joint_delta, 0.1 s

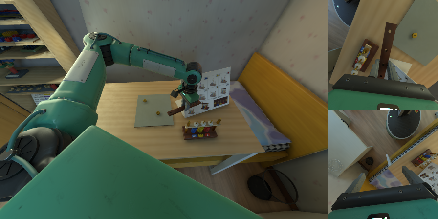R joints 7 113 20 120 -56 100 -144, 375 -419 463, 0 0 -100, 0 100 0, 110. L joints 97 34 -103 110 93 -80 38, 524 110 197, 0 1 -100, 60 80 0, 23. Torso joints 673. Base. Head 27 51. Camera 122 33 659, 56 29 -78, 45 -89 0

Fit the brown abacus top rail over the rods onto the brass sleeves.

R500501501499501501499500 L499443506475507500436477 T499 B500500500 E499500
